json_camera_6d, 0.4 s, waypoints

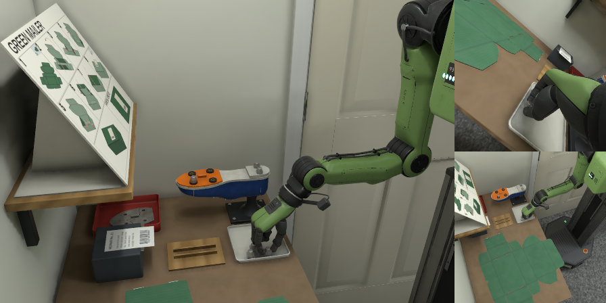R 102 246 1021, 0 89 46, -95 14 -28, 5, tips 15 32 124, 16 60 125, 6 44 73, -10 40 65. Base. Camera 1494, 0 -89 -46
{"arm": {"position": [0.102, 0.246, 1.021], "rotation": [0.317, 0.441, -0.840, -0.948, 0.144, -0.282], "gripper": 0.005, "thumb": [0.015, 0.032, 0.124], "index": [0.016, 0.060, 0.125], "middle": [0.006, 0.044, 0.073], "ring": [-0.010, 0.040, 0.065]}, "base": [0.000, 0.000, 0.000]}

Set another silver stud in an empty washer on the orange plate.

{"arm": {"position": [0.102, 0.239, 1.017], "rotation": [0.311, 0.443, -0.841, -0.950, 0.147, -0.274], "gripper": 0.000, "thumb": [0.016, 0.043, 0.121], "index": [0.017, 0.051, 0.122], "middle": [0.006, 0.044, 0.069], "ring": [-0.010, 0.040, 0.060]}, "base": [0.000, 0.000, 0.000]}
